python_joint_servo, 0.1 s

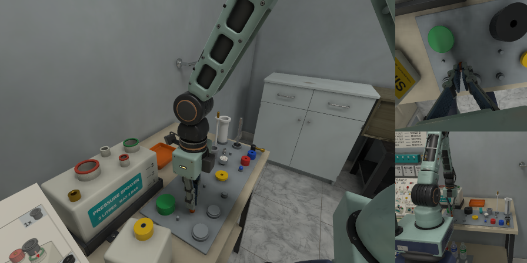R joints 6 28 6 125 -7 27 1, 418 -6 812, 0 -1 -100, 9 -100 0, 5. Torso joints 313. Base. Camera 224 315 1232, 44 -76 -47, -86 -51 3
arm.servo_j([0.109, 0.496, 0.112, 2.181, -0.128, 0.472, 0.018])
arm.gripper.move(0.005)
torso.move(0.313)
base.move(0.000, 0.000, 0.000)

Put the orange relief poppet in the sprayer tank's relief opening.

arm.servo_j([0.111, 0.486, 0.114, 2.182, -0.126, 0.481, 0.016])
arm.gripper.move(0.000)
